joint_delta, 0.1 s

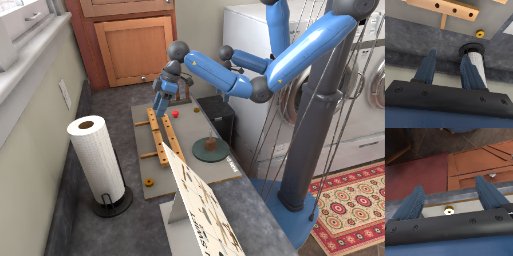R joints 9 -24 138 0 -111 -6, 280 -246 97, 5 -1 -100, 4 100 -1, 94. L joints -21 35 88 -11 -100 19, 664 32 239, 43 3 -90, -3 100 2, 46. Torso joints 825. Base. Camera 758 817 683, -22 -79 -56, -95 30 -4

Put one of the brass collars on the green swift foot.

R498500500500500502500 L501500500501500500500 B502496500
